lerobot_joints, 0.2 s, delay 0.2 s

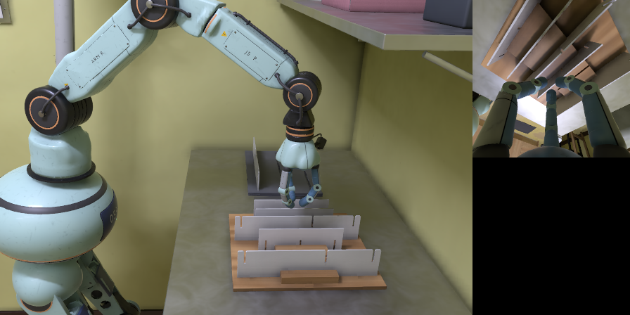R joints 18 37 81 1 56 57, 549 -182 129, 1 -2 -100, 25 -97 2, 16, tips 0 -16 146, 14 8 146, -14 8 147. Torso joints 303. Base. Camera 369 -1043 596, 5 92 -39, 100 -4 2
{"j1.pos": 17.8, "j2.pos": 37.1, "j3.pos": 81.0, "j4.pos": 1.1, "j5.pos": 55.6, "j6.pos": 56.9, "grip.pos": 11, "thumb_x.pos": 0.0, "thumb_y.pos": -15.9, "thumb_z.pos": 146.1, "index_x.pos": 14.0, "index_y.pos": 8.3, "index_z.pos": 146.2, "middle_x.pos": -13.6, "middle_y.pos": 8.2, "middle_z.pos": 146.6, "t1.pos": 302.5, "forward.pos": 0.0, "left.pos": 0.0, "turn_left.pos": 0.0}

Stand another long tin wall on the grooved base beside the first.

{"j1.pos": 26.8, "j2.pos": 46.6, "j3.pos": 65.5, "j4.pos": 2.7, "j5.pos": 62.5, "j6.pos": 61.5, "grip.pos": 11, "thumb_x.pos": 0.0, "thumb_y.pos": -15.3, "thumb_z.pos": 146.3, "index_x.pos": 14.1, "index_y.pos": 8.4, "index_z.pos": 146.2, "middle_x.pos": -13.7, "middle_y.pos": 8.2, "middle_z.pos": 146.5, "t1.pos": 302.5, "forward.pos": -0.2, "left.pos": 0.0, "turn_left.pos": 0.0}
